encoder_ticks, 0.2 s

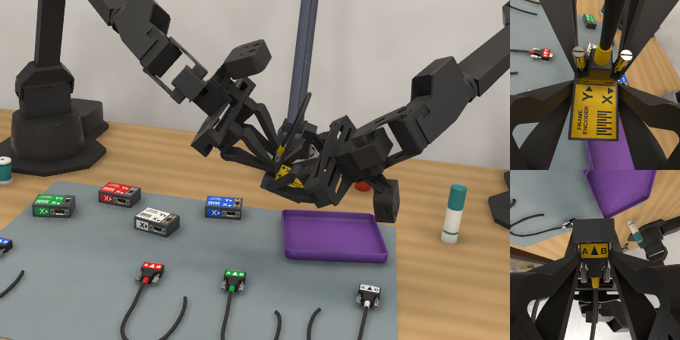R joints 46 21 86 52 49 -57, 355 11 171, -8 77 -63, -96 11 25, 28. L joints 40 24 90 64 61 99, 347 20 138, -28 -79 -55, -95 14 30, 39. Camera 1203 120 522, -91 -14 -40, -18 98 6
2574,2282,3026,2635,2601,1396,28,2503,2324,3077,2780,2738,3173,39

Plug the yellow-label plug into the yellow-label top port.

2574,2284,3026,2638,2598,1397,24,2502,2324,3077,2776,2740,3174,35
